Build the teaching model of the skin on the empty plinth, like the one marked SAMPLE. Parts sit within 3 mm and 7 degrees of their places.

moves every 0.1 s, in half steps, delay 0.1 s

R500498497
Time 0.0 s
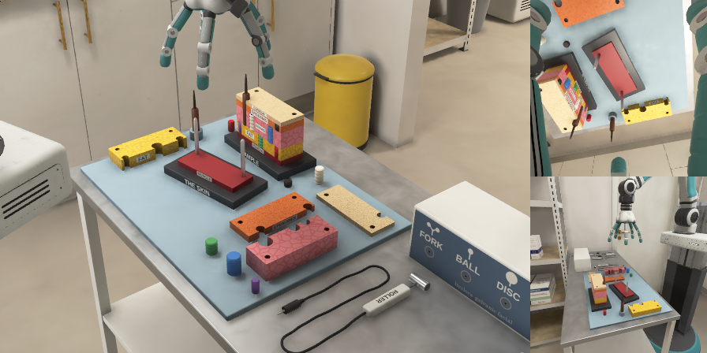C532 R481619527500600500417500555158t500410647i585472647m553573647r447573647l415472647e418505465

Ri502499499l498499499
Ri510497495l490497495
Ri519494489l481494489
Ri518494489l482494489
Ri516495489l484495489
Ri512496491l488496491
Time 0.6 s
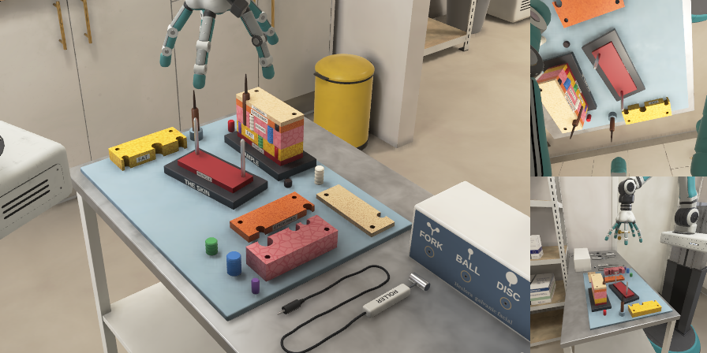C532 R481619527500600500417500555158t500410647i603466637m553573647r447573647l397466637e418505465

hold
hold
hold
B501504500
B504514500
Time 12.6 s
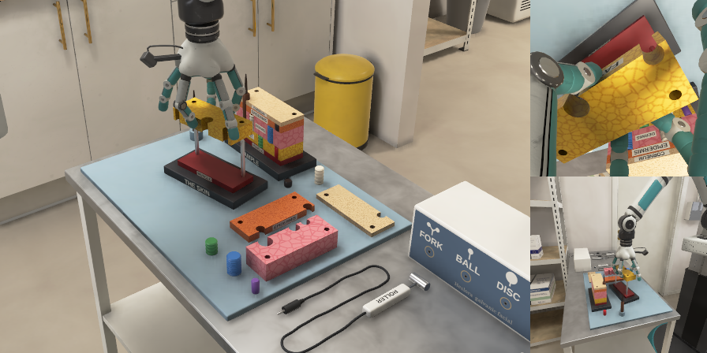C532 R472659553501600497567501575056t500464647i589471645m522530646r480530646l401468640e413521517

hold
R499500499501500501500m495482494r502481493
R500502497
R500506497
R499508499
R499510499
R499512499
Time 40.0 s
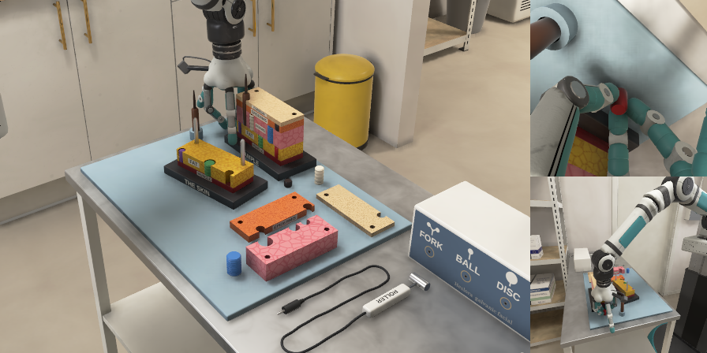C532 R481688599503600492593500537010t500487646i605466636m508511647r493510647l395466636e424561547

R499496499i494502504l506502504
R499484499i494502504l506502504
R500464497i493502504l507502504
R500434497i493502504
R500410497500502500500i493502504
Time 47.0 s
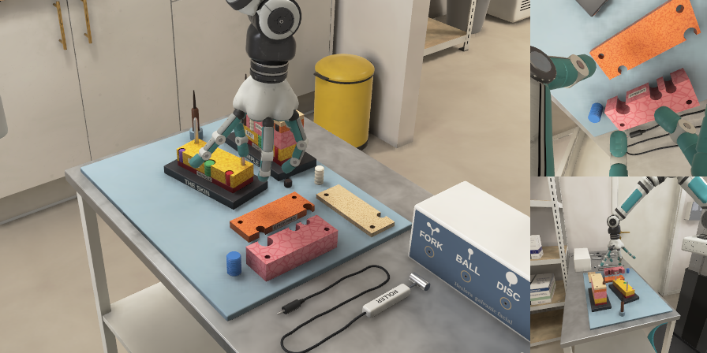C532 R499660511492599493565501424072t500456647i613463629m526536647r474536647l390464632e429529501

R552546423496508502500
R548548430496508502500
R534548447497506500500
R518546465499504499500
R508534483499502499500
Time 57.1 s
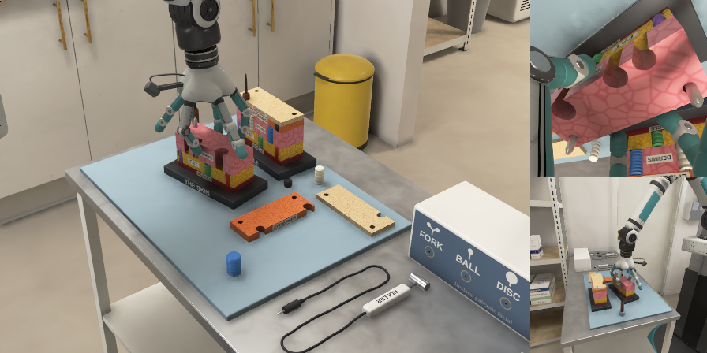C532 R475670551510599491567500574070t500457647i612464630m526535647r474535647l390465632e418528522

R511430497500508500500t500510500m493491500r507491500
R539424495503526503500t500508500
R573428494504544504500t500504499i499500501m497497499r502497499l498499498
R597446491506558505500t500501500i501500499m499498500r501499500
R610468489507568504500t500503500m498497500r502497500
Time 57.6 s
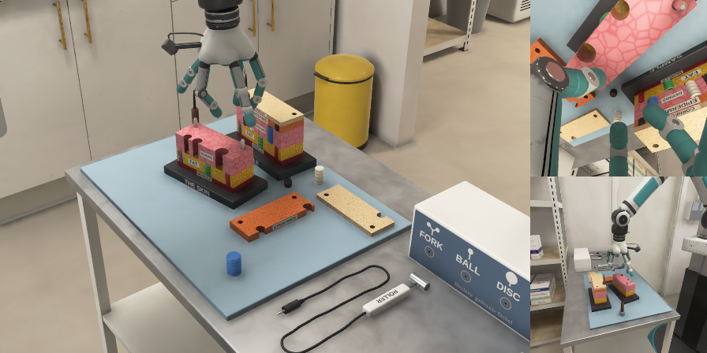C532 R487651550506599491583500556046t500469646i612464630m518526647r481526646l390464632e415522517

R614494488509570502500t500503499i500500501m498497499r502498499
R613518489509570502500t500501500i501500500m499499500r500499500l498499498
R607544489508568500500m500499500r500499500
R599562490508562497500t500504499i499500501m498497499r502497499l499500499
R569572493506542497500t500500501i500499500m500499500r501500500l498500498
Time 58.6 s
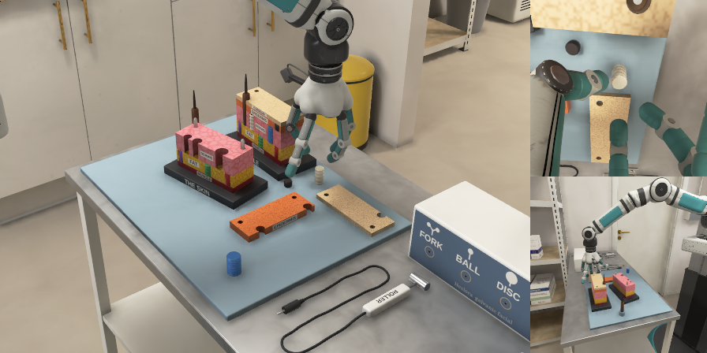C532 R525676547499600500597501477040t500472647i613463629m516523647r484523647l389464631e444559516

R497516500
hold
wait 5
R497496500
hold
hold
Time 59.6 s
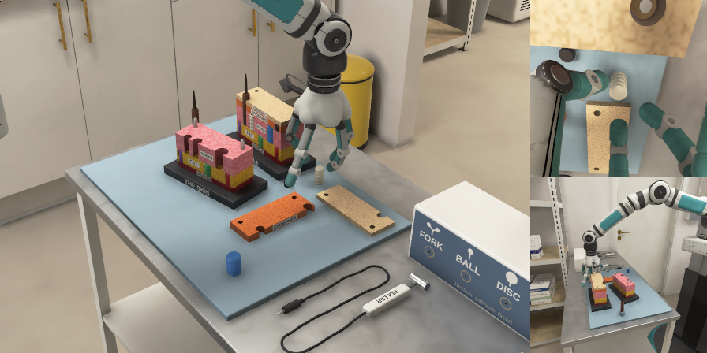C532 R525680547500600500597500477040t500472647i613463629m516523647r484523647l389464631e444562517

hold
R496504499t500504500m498496500r502497500l499499498
R496512499500502500500t500505500m497495500r503496500
R497518500t500505500m497495500r503496500
R499520499t500505500m496495500r503495500
R499516499t500505500m496495500r503495500
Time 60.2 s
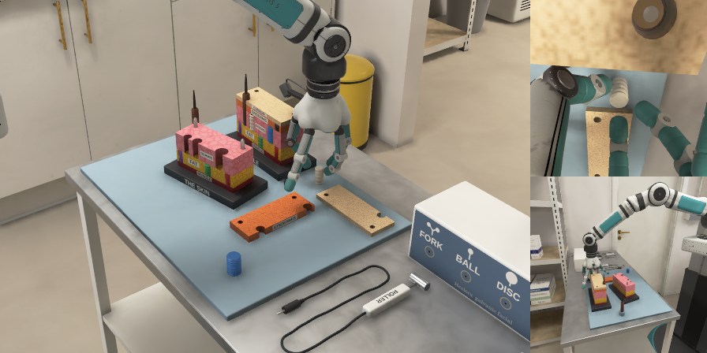C532 R525683547500600500597500476030t500477647i613463629m513518647r486519647l391464633e445564517

R499508499t500505500m496495500r503495500l496499496
Rt500506500m496494500r504495500
Rt500506500m496494499r504495500
R497498500t500506500m496494499r504495500
Rt500502499m498497498r502498499
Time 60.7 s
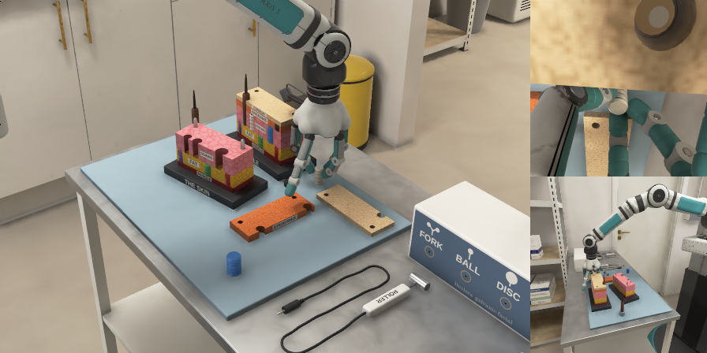C532 R525685547500600500597500476015t500485648i613463629m509512648r491513648l391464633e446566517

Rt500506496i499501501m496494496r504495496l497499497
Rt500510493i496502504m494491494r506493494l500501500
Rt500513493i493503506m493490494r506492494l503501503
R497496497t500512493l505502504
R497484497i494502505m493491494l504501503
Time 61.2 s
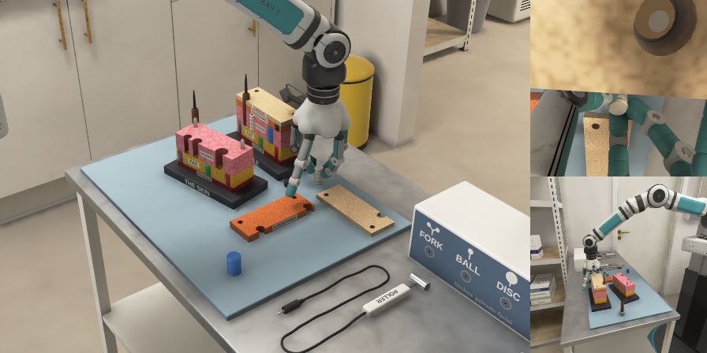C532 R525685547500600500597500476013t500486647i608465634m508511648r491512647l395466636e446566517

R499466499i494502505l504501503
R497442500t500511494i494502504l505501503
R494422500
R484414499i497501502
R470412500i495502503l504502502
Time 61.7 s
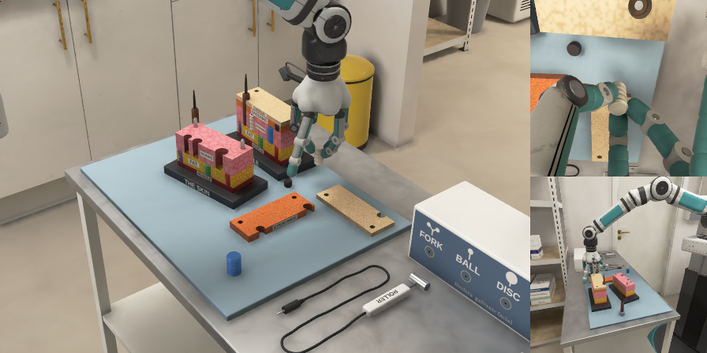C532 R524671547500600500597500476013t500486647i599468640m508511648r491512647l402468641e443558516

R439410501500500500500i494502503l505502503
R412414501
R395428502i496501502l505502502
R387446502i495501502l503501501
R386472504l503501501
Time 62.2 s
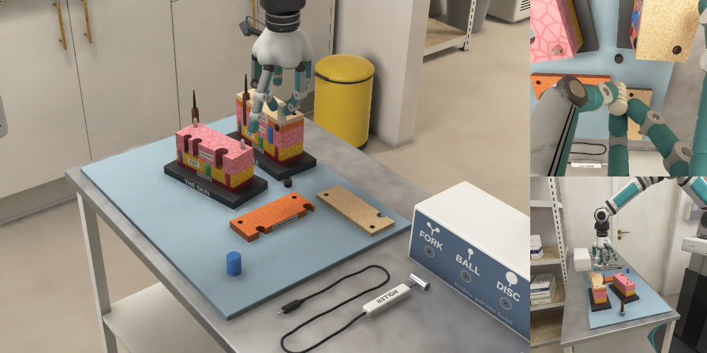C532 R504650548501600500597499476013t500486647i593470644m508511648r491512647l408470644e428533514

R386494504
R387516502
R394532501
R411540500
R435540500
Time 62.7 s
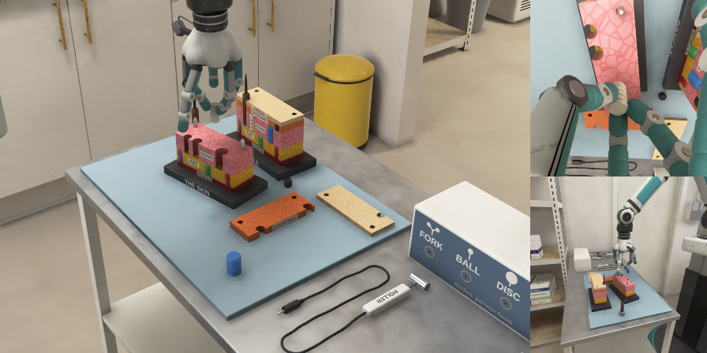C532 R474653549501600500597499476013t500486647i589471645m508511648r491512647l410471644e412519513

R463536499
R486528498
R497514497
hold
hold
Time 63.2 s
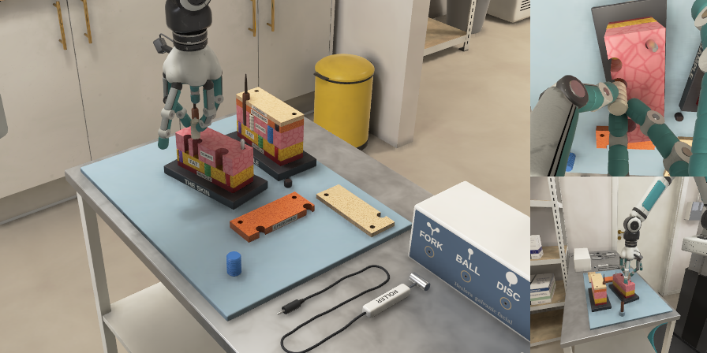C532 R467660549500600500597500476013t500486647i589471645m508511648r491512647l410471644e411519515

hold
hold
R501498499
hold
Rm494490493r507492494l501500501
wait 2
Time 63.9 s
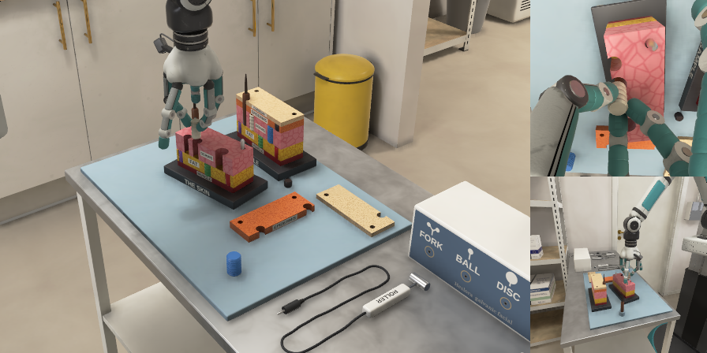C532 R467660549500600500597500476012t500486647i589471645m508511647r491512647l410471645e412519515

R500502497501500499500
R503504497503500497500
R500506497
R499506499
R499508499
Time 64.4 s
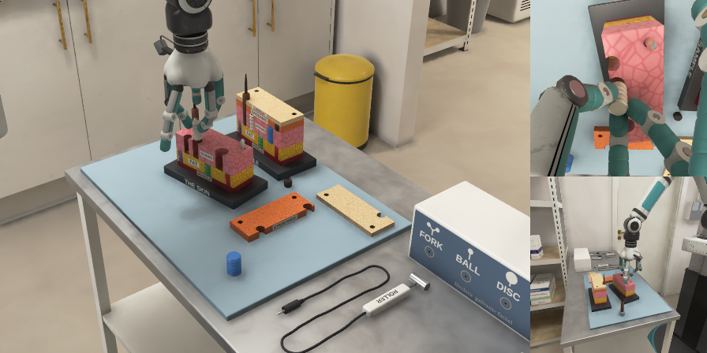C532 R468661549501600501597499476012t500486647i589471645m508511647r491512647l411471645e412519515

R499510499
R499514499
R500516497
R500514497
R499510499
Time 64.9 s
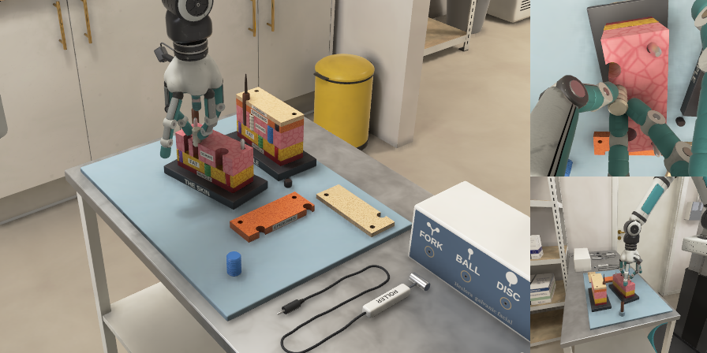C532 R468665549501600501597499476012t500486647i589471645m508511647r491512647l411471645e414521516

R499508499
R499506499
hold
hold
Rt500505497m496495497r503496497
R500498497t500499500m500499500r500499500
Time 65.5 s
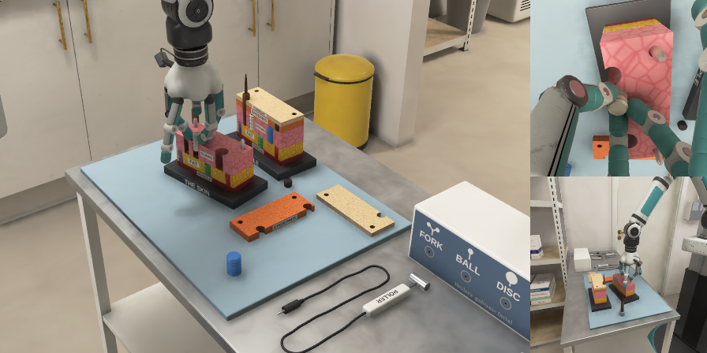C532 R467667549501600501597499476012t500486647i589471645m508511647r491512647l411471645e415522517

Rm500501500r500501500
R499498499m501501500r500501500
R499498499t500500499r500501500
R500496497t500499500m501501500r499501500
R502486491t500495499i502500499m503504499r497504499l498500499
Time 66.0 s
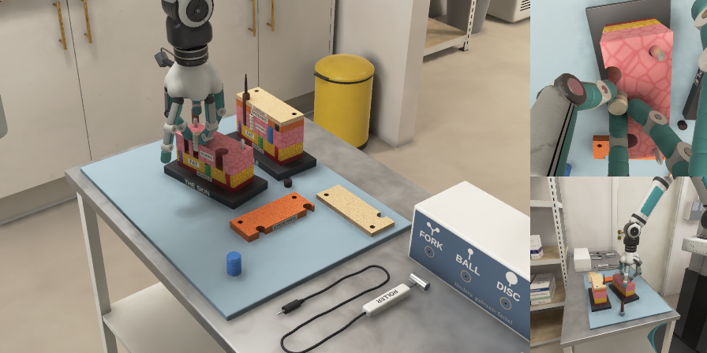C532 R467667549501600501597499476016t500484647i589471645m509513647r490513647l411471645e415522517

R505476480500502500500t500491499i511496494m505507499r495506499l488496493
R511476453500506500500t500490500i513496492m506509500r494508500l484495490
R518480424500510500500t500490501i516495490m507510501r493509501l484495489
R528488401500514500500i514496490r496507501l488496491
R532496388500518500500i510497492m503504500l491497493
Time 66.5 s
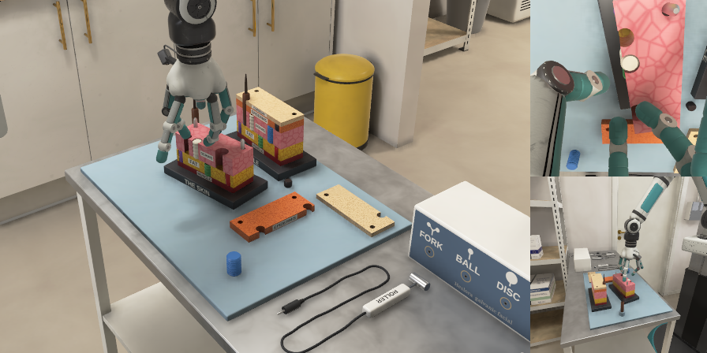C532 R470662539501600501596499472037t500472646i602467638m515521647r484521646l397466637e414519510

R533500381499518501500i506498495
R531502380497518500500
R531512382497518500500l499500499
R531524382499516501500
R532536385500516500500
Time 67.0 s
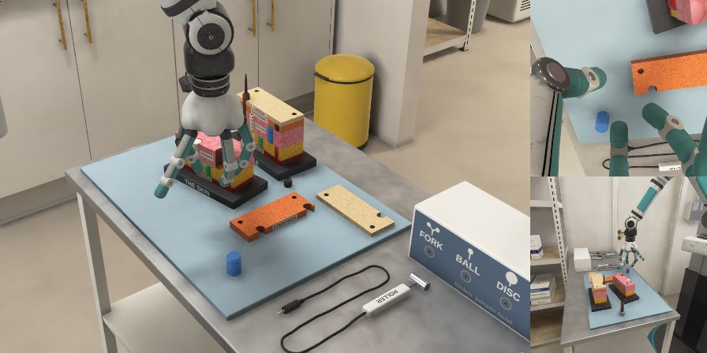C532 R479663507501600501590500456046t500469647i613464629m518525647r482525647l388464630e418519496

R528548393499516499500l498499498
R522552417497512500500
R514550446497508500500l498499498
R506540473
R500526492499502499500
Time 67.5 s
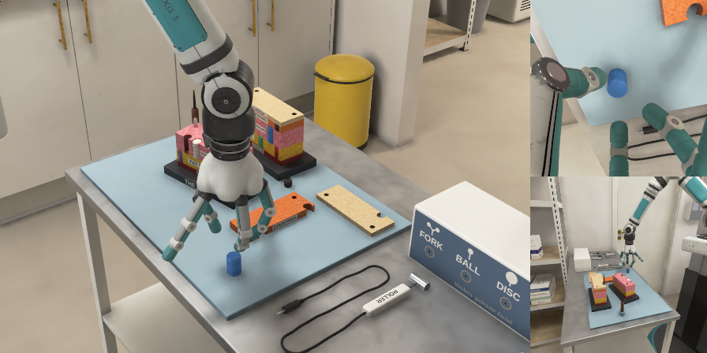C532 R486676482500600500584500446046t500469647i613464629m518525647r482525647l387463629e430528484

R497512500
hold
hold
hold
hold
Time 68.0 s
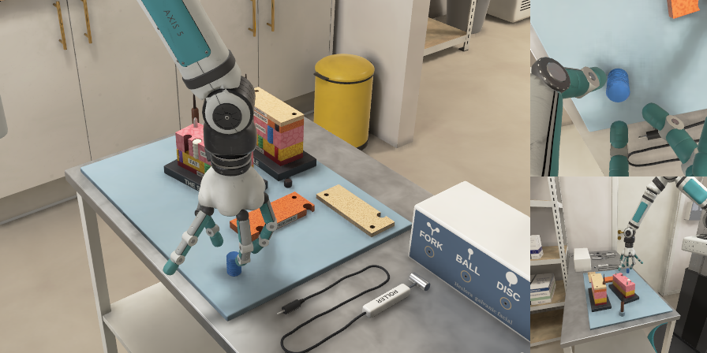C532 R486680481500600500583500445046t500469647i613464629m518525647r482525647l387463629e432531484

hold
hold
R496498502
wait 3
R499506499t500504500m498497500r502496500
R499514499t500506500m497496500r503495500
R497518500t500506500m497496500r503495500
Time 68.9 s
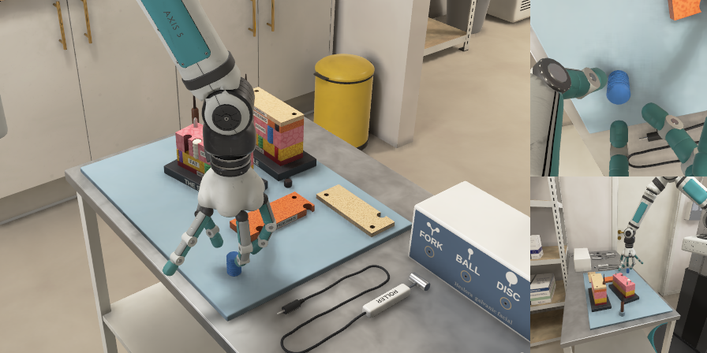C532 R486681481500600500583500445042t500471647i613464629m518524647r483524647l387463629e432531484

R497520500t500506500m497495500r504495500
R497516500t500506500m497495500r504495500
R499508499t500506500m497495500r504495500
R500502500t500506499m496495499r504494499
Rt500506499m496495499r504494499
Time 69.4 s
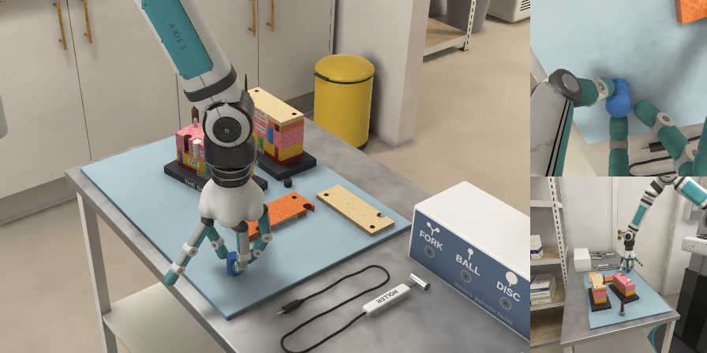C532 R486685481500600500583500445024t500481647i613464629m513517647r488516647l387463629e435534484

R497498500t500501500m496496500r501499500
Rt500502499m499499499r502497498
Rt500507496i497501502m497496497r504494496l502501502
Rt500509495i494502505m496495496r505493495l506502505
Ri494502505l507502506
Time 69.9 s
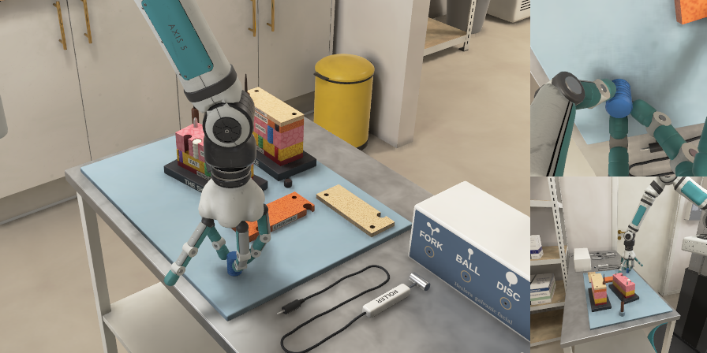C532 R486685481500600500583500445020t500482647i611464631m511515646r489515647l388464630e435534484

R497496500i494502505l506502505
R497484503i494502505l506502505
R498466509501504499500i494502504l506502505
R494444530500516500500i494502504l506502504
R490426556501530501500i494502504r504493497l505502504
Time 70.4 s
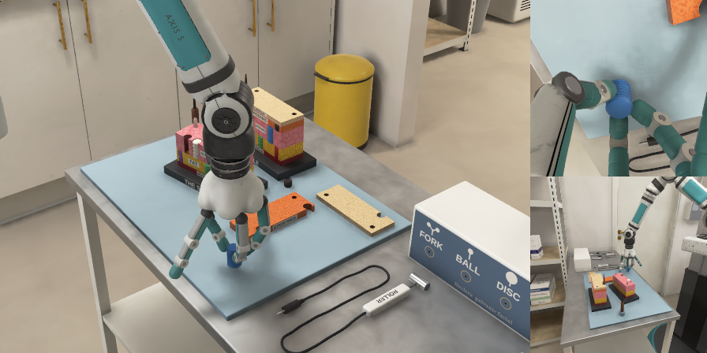C532 R486680483501600500582500442019t500483646i601467638m511515646r490515647l397467638e433532484

R487420586501544501500i493502504
R485420605500556500500t500509496i493502504m496495497r505493496l503501502
R483428614500560500500t500510495i493502504m496494496r506492495l500500499
R484438615500562500500t500511494i495502503m495493495r506491494l499499499
R484462615501562501500i496501502l501500501
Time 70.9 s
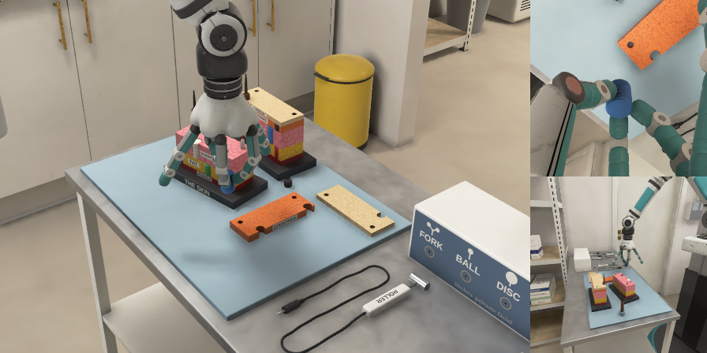C532 R483660509501600500546500411019t500483647i592470644m511515646r490515647l402468641e419520496

R485484614501560501500m495493496r506491495l505501503
R485502603501554501500l502501501
R488510587503546500500
R493514556501532499500l500501500
R496516526500516500500l503501501
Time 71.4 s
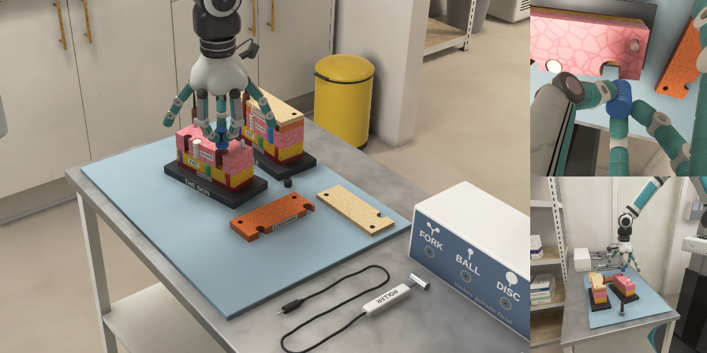C532 R479658537500600500499500400019t500483646i589471645m511515646r490515647l404469642e416520508

Rt500509496m496494497r505492496
R499502499503502500500t500507496m496495497r504493496l503501502
Rl504501502
hold
Rl501500500
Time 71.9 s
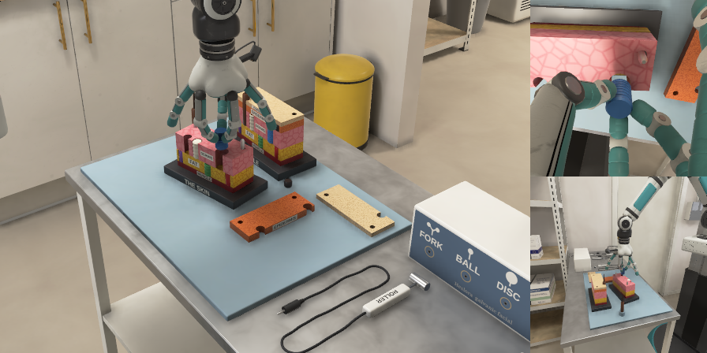C532 R479660539500600501494501400019t500483646i589471645m511515646r490514647l410471645e417522510

Rl501500500
hold
R500500497
hold
R500498497
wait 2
R499500499
R497504500500498503500
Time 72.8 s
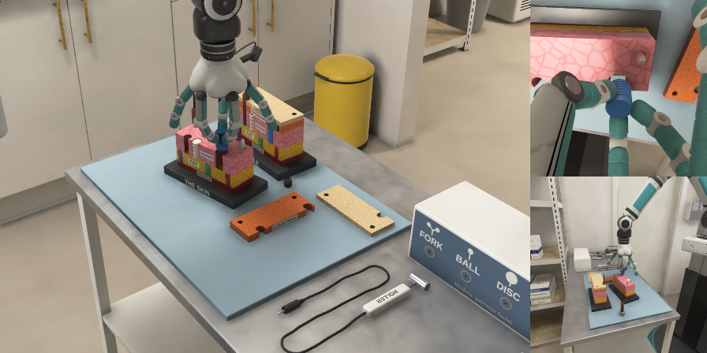C532 R479660539500600501494501400019t500483646i589471645m511515646r490514647l411471645e417522510

R497506500
R499506499501500501500
R500506497
R500508497
R499514499
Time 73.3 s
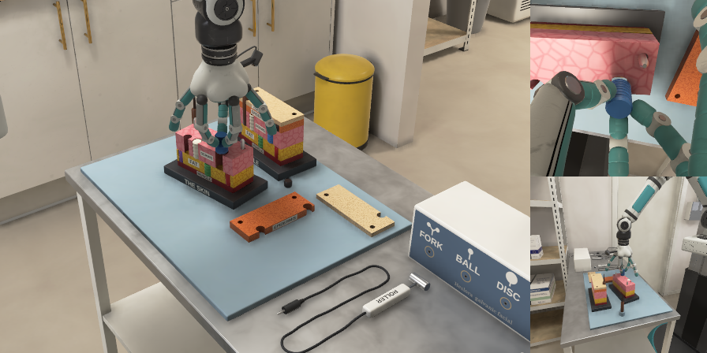C532 R479662539498600501494501400019t500483646i589471645m511515646r490514647l411471645e419523510

R497516500
R499514499
R499510499
R499506499
R499504499
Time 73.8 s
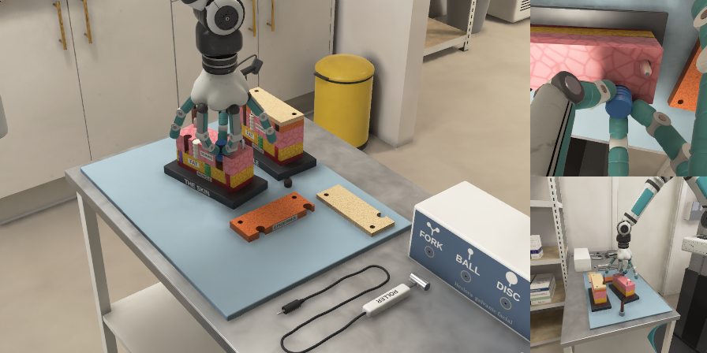C532 R479666539498600501494501400019t500483646i589471645m511515646r490514647l411471645e421525511

R499502499m497496497
hold
hold
Rt500506497m498497498r503495497
Rt500502499m499499500r501498499
Rt500499500m500500501r499500500
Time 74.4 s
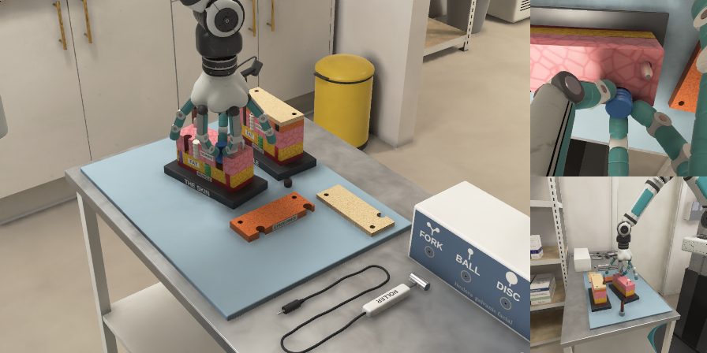C532 R479667539498600501494501400020t500483646i589471645m511515646r489515647l411471645e421525512

Rm500501500
Rt500499500r500501500
Rm501501500r500501500
Rt500497500m502502500r498503500
Rt500493500i508498496m504506500r496506500l492498496
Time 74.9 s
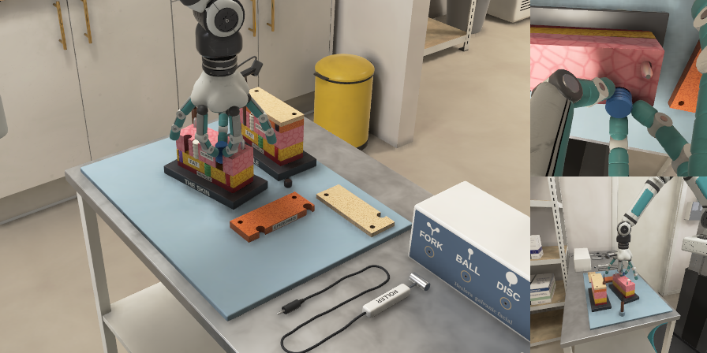C532 R479667539498600501494501400023t500481647i589471645m512516646r488516647l411471645e421525512

Rt500493500i513496492m504506500l487496492
Ri516495490m503504501r497504500l487496492
Ri513496491l487496491
Ri510497492l491497493
Ri507498494l492497494
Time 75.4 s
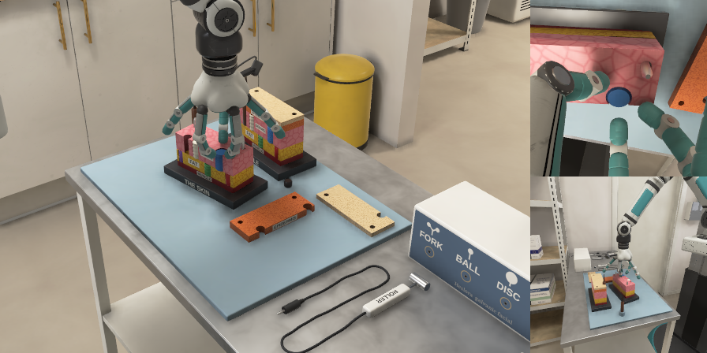C532 R479667539499600501494501400037t500473647i606466635m516522647r484522647l395466635e421525512

Ri505498496l494498495
Ri503499497
hold
Rl497499497
R499496499t500502500m499499500r502497500l497499497
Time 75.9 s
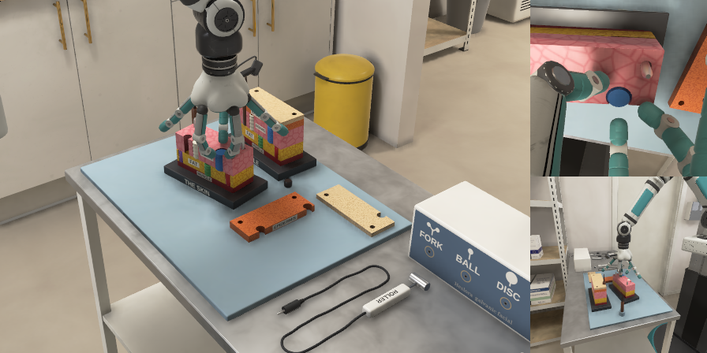C532 R479667539499600501494501400038t500473647i610464632m516522647r484522647l390464632e421525512

R506486500500502500500t500505500m497496500r504495500
R516474501500508500500t500505500
R538464505504518498500t500505500m497496500r503496499
R561462510506526497500t500504498i504499496m498497498r502496498l498499498
R576478512506530497500t500501500m499499500r501499500
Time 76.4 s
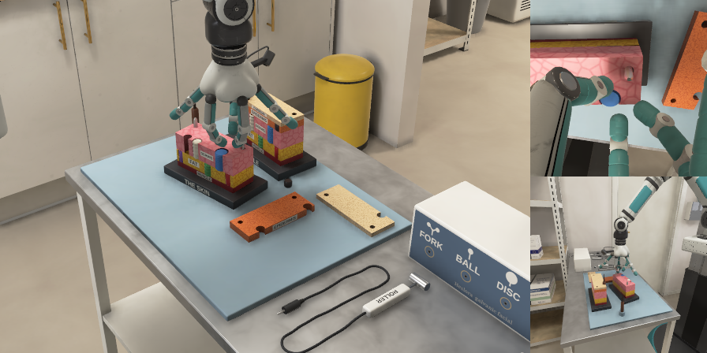C532 R486661540500600503485503401026t500479647i608465633m513518647r488517647l390464631e421525510

R580504513504532498500m499499500l497499497
R580530513506534497500
R574550514506532497500
R554562509504524496500
R531564504503514497500
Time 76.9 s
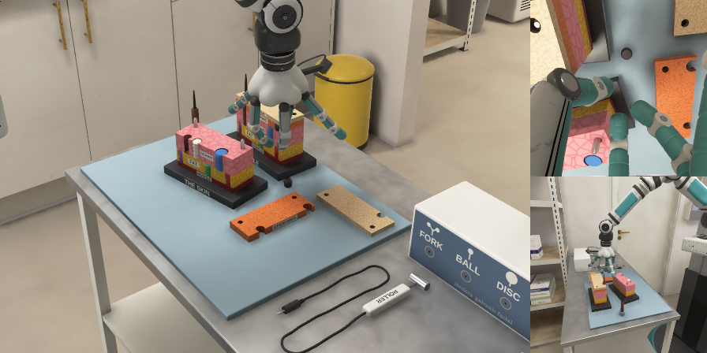C532 R507668544502600507456507410024t500480647i608465633m512516647r489516647l389464631e432536512

R513564501503506497500
R501560499
R499548499
R497530500
R497514500
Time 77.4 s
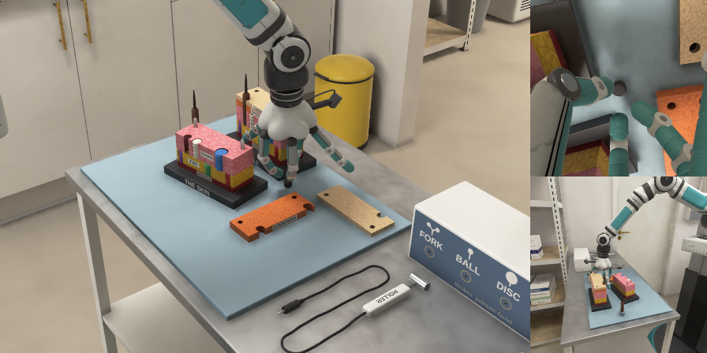C532 R510684544504600508452509412024t500480647i608465633m512516647r489516647l389464631e439549514

hold
hold
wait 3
R497496500
hold
hold
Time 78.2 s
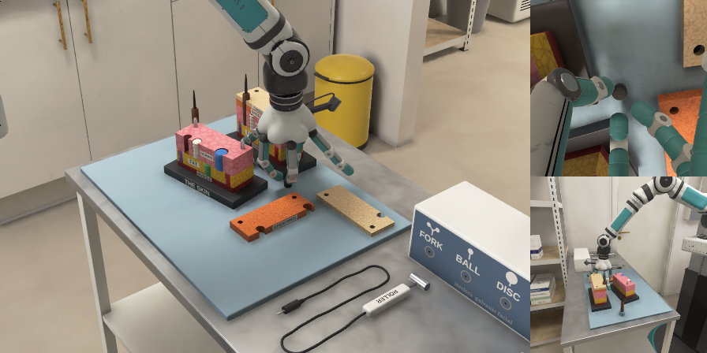C532 R510684545504600508453509412024t500480647i608465633m512516647r489516647l389464631e440550514

hold
R497504497
R496512499
R497518500
R500520500499500499500
R499516499
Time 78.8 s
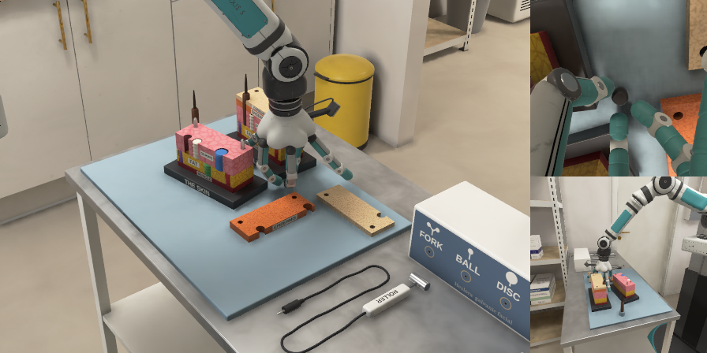C532 R510688545504600508453509412024t500480647i608465633m512516647r489516647l389464631e441551515

R496510499
hold
R499500499
Rr499500500
hold
Rt500502500m499499500r501498500l498500498
Rt500505500m497496500r503496500
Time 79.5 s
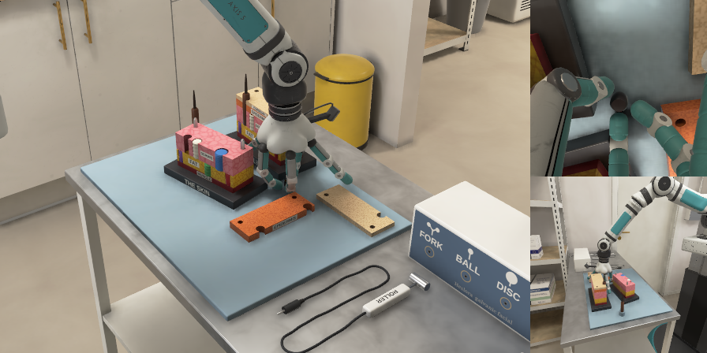C532 R510690544504600507453508412024t500480647i608465633m511516646r489516646l389464631e441553515

Rt500505500
Rt500505500m497496500r503495500
Rt500505500m497496500r503495500
Rm498497500r503495500
Rt500500499m500500499
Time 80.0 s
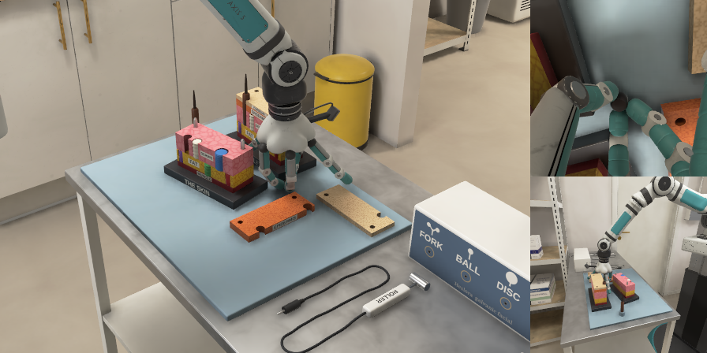C532 R510690544504600507453508412013t500486648i608465633m509512648r491512648l390465632e441553515

Rt500505497m498496497r503496497l498499498
Rt500508496i501499499m496494496r503495496l501500501
Ri498500502m496495497l504501503
Ri497501503l505501504
Ri496501503l505501504
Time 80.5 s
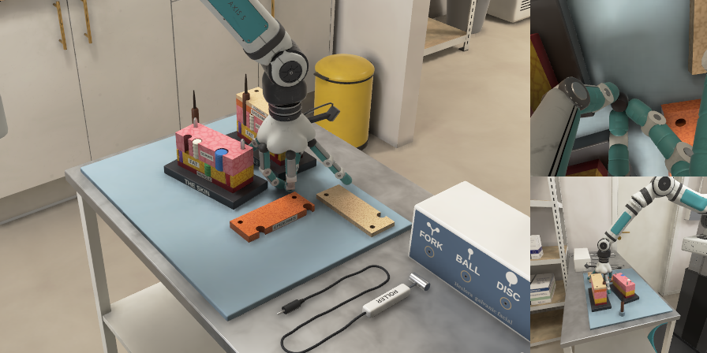C532 R510690544504600507453508412012t500487647i607465635m508512647r492511647l393465634e441553515

Rl506502505
R499496499
R499484499l502501501
R499466499i501500499r504495497
R497440500
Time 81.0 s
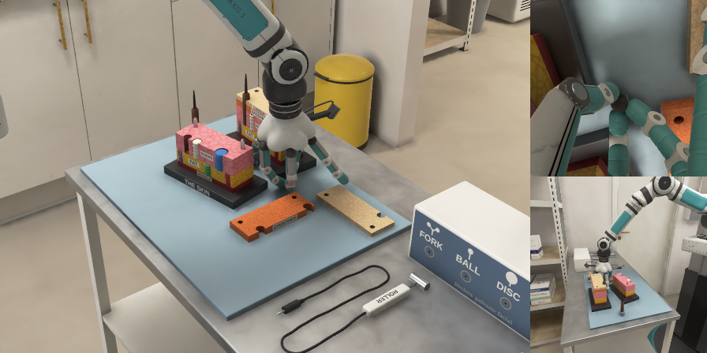C532 R510688544505600507453509412012t500487647i601467639m508512647r492511647l400467640e441552515

R496420499
R484410494499492501500
R468410487497480500500
R447412481496466499500
R430418476496456499500
